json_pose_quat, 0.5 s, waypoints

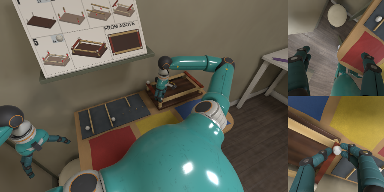R 404 -269 99, -1 5 -100, -39 92 5, 21, tips 0 -19 145, 12 19 147, -12 20 147. L 332 330 184, 0 -1 -100, 34 -94 1, 126, tips 0 75 145, 12 -74 147, -12 -74 147. Base. Camera -74 147 719, 61 -38 -69, -55 -84 -3
{"right": {"position": [0.404, -0.269, 0.099], "rotation": [0.000, -0.197, 0.980, 0.025], "gripper": 0.021, "thumb": [0.000, -0.019, 0.145], "index": [0.012, 0.019, 0.147], "middle": [-0.012, 0.020, 0.147]}, "left": {"position": [0.332, 0.330, 0.184], "rotation": [0.003, 0.985, 0.173, 0.002], "gripper": 0.126, "thumb": [0.000, 0.075, 0.145], "index": [0.012, -0.074, 0.147], "middle": [-0.012, -0.074, 0.147]}, "base": [0.000, 0.000, 0.000]}

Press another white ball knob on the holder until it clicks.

{"right": {"position": [0.404, -0.269, 0.108], "index": [0.012, 0.018, 0.147], "middle": [-0.012, 0.019, 0.147]}, "left": {"position": [0.332, 0.329, 0.184], "rotation": [0.005, 0.985, 0.170, 0.004]}}
